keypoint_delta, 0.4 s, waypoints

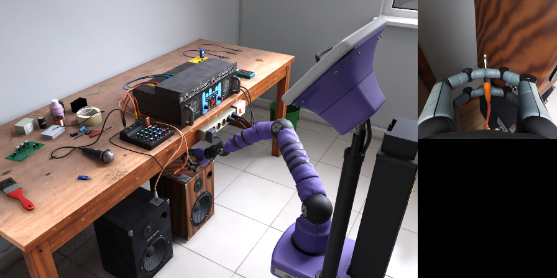R -132 1145 1697, -77 54 35, 48 84 -25, 0, tips 18 -7 129, 18 3 129, -18 11 130, -18 -12 130. Camera 1613, -1 51 86, 100 1 0

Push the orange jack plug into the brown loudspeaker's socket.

R503500475504508497487496473t500524480i500468467m500466469r500534468
